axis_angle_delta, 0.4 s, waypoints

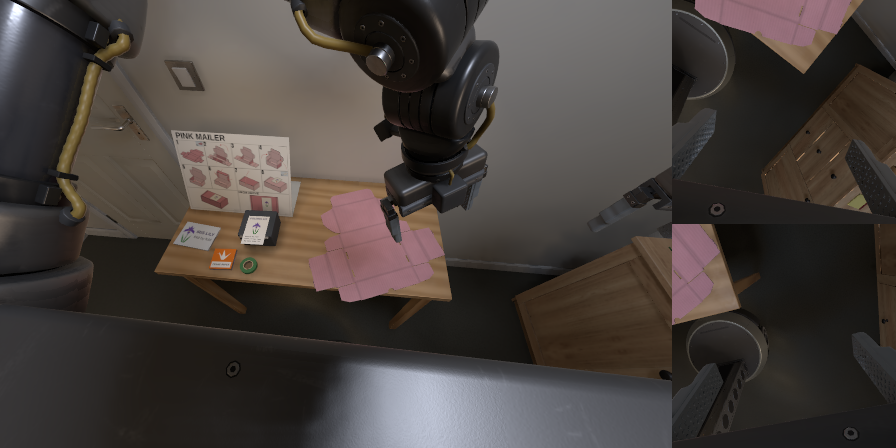R 394 -492 1206, 0 0 -100, 0 -100 0, 110. L 347 -121 1247, 2 -29 -96, 43 -86 28, 110. Base. Head 6 57. Camera 120 7 1557, 54 6 -84, 10 -99 0

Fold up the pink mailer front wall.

right position: 0.0 0.0 0.0
left position: 3.9 -5.4 -2.8; rotation: -0.52 0.30 0.80 41.0
base: 0.0 0.0 0.0
head: -0.2 0.0
